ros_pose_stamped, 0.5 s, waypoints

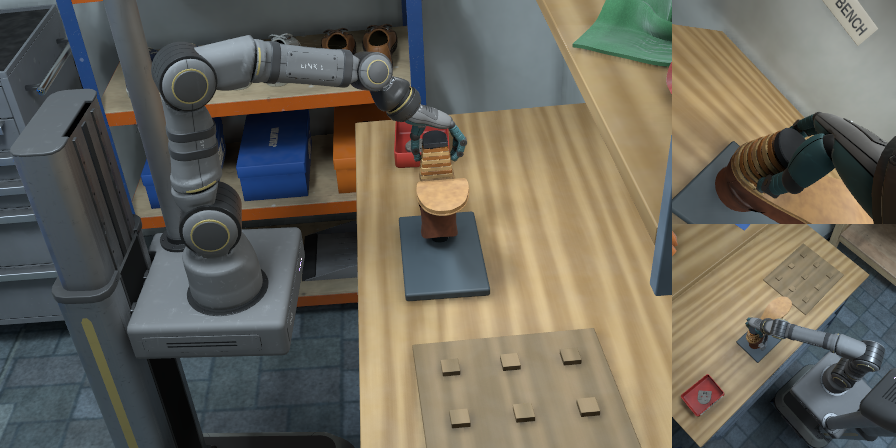R 449 165 190, 1 4 -100, 100 6 2, 52, tips 13 4 104, 18 69 105, 3 69 105. Base. Camera 444 -1151 1002, -12 80 -58, 99 7 -10
pose: {position: {x: 0.4492, y: 0.1654, z: 0.1900}, orientation: {x: -0.685, y: -0.728, z: -0.018, w: 0.007}}
gripper: {position: 0.0523}
thumb: {thumb_x: 0.0131, thumb_y: 0.0045, thumb_z: 0.1044}
index: {index_x: 0.0176, index_y: 0.0693, index_z: 0.1053}
middle: {middle_x: 0.0032, middle_y: 0.0694, middle_z: 0.1051}
base: {forward: 0.0000, left: 0.0000, turn_left: 0.000}

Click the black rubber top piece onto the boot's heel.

pose: {position: {x: 0.4462, y: 0.1705, z: 0.2395}, orientation: {x: -0.685, y: -0.728, z: -0.006, w: 0.001}}
gripper: {position: 0.0597}
thumb: {thumb_x: 0.0131, thumb_y: 0.0028, thumb_z: 0.1044}
index: {index_x: 0.0176, index_y: 0.0749, index_z: 0.1052}
middle: {middle_x: 0.0032, middle_y: 0.0749, middle_z: 0.1051}
